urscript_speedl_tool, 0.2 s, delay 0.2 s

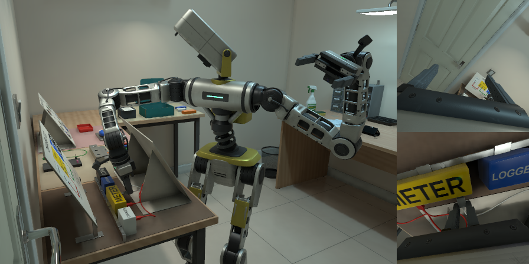R -255 538 1033, 18 98 10, -48 0 88, 16. L 314 67 801, -80 11 -59, -58 -40 71, 110. Base. Camera 581, 0 28 96, 100 -2 0

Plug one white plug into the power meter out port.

speedl(in_tool([0.011, 0.000, -0.002, 0.00, 0.00, 0.00]), a=5) # right
rq_move(255) # right
speedl(in_tool([0.000, 0.000, 0.000, 0.00, 0.00, 0.00]), a=5) # left
rq_move(0) # left
set_base([0.000, 0.000, 0.00])
